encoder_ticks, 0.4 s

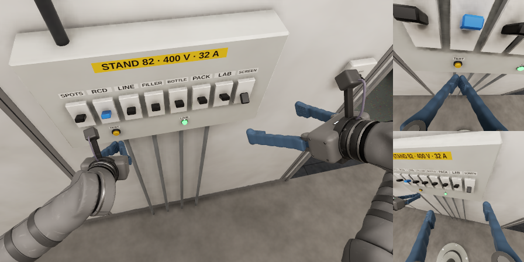R joints 113 61 -46 134 -136 140 11, 387 -259 1342, 75 9 -66, 12 -99 0, 124. L joints 82 38 -67 120 -158 98 27, 599 69 1134, 71 -27 -65, -36 -93 0, 0. Camera 198 47 1769, 47 -27 -84, -44 -90 4
3331,2746,1529,3568,496,3644,2169,124,2987,2482,1281,3417,249,3158,2357,0

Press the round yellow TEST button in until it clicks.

3331,2746,1529,3568,496,3645,2170,124,2999,2472,1267,3389,261,3137,2359,0
